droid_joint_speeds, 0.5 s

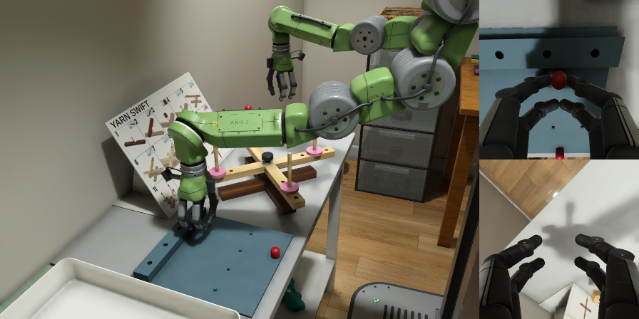R joints 16 6 61 33 43 -123 -109, 557 -332 145, 0 0 -100, -72 70 0, 45, tips 19 -30 147, 18 30 147, -18 30 146, -18 -30 146. L joints 13 14 41 32 33 -105 105, 573 312 48, 0 0 -100, -9 -100 0, 17, tips 19 16 146, 18 -17 146, -18 -7 143, -18 8 143. Torso joints 778. Base. Camera 143 1050 703, 34 -80 -49, -93 -36 -5

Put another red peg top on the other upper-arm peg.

[0.00, 0.00, 0.00, 0.00, 0.00, 0.00, 0.00, 0.65, 0.000, 0.000, 0.000, 0.000, 0.000, 0.000, 0.000, 0.000, 0.000, 0.000, 0.000, 0.000, -0.21, -0.17, 0.41, 0.08, 0.26, -0.47, -0.18, 0.98, 0.000, 0.000, 0.000, 0.000, 0.000, 0.000, 0.000, 0.000, 0.000, 0.000, 0.000, 0.000, 0.000, 0.000, 0.000, 0.000]
